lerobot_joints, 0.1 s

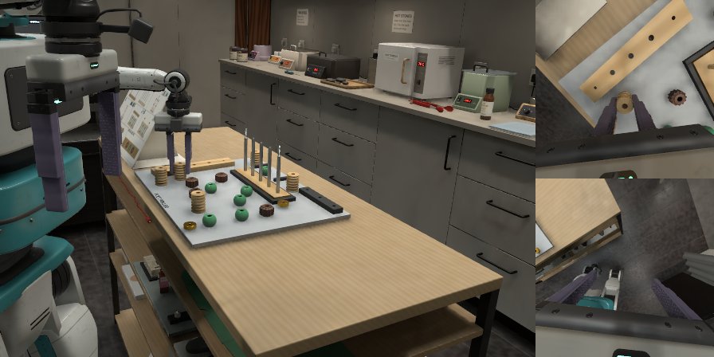R joints 129 52 -96 123 -56 97 -108, 318 -195 274, 0 0 -100, 0 -100 0, 128. L joints 100 130 -104 120 -98 88 -89, 163 558 45, 0 0 -100, 98 18 0, 34. Torso joints 387. Base. Camera 655 -749 493, -16 93 -32, 98 18 3
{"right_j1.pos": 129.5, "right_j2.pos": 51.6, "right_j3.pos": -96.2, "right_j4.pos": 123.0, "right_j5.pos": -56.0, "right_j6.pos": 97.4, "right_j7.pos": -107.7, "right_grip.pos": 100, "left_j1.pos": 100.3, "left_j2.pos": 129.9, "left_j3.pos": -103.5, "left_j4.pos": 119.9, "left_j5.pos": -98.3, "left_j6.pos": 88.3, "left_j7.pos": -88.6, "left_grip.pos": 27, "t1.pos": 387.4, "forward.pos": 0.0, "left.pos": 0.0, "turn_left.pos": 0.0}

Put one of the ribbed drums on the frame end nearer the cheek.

{"right_j1.pos": 129.4, "right_j2.pos": 51.6, "right_j3.pos": -96.2, "right_j4.pos": 123.0, "right_j5.pos": -56.0, "right_j6.pos": 97.4, "right_j7.pos": -107.7, "right_grip.pos": 100, "left_j1.pos": 100.1, "left_j2.pos": 129.7, "left_j3.pos": -102.2, "left_j4.pos": 119.9, "left_j5.pos": -97.6, "left_j6.pos": 89.3, "left_j7.pos": -88.5, "left_grip.pos": 19, "t1.pos": 387.5, "forward.pos": -0.1, "left.pos": 0.0, "turn_left.pos": 0.0}
